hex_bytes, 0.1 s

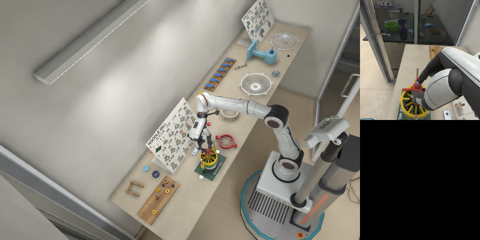R -45 1326 750, 32 86 -41, -77 -2 -64, 10, tips 21 46 176, 22 90 178, 10 64 89, -14 60 80, -31 60 72. Base. Camera 1527, -13 80 59, 99 16 0

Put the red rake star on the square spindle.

7BA7FD874800800800FFF800800800800800800800800800800800800800800800800800800
